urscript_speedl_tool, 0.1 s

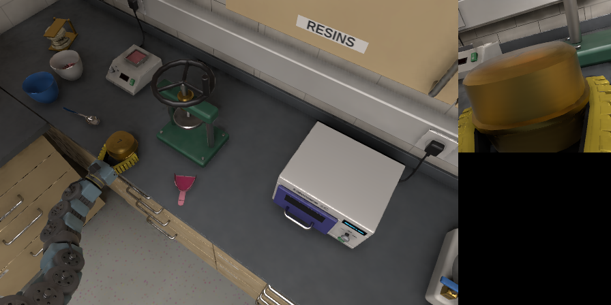R -371 912 577, 51 -1 86, 86 0 -51, 86. Base. Camera 928, 0 85 52, 100 0 0

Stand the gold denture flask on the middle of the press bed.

speedl(in_tool([0.096, 0.003, 0.001, 0.02, 0.10, 0.05]), a=5)
rq_move(43)
set_base([0.000, 0.000, 0.00])
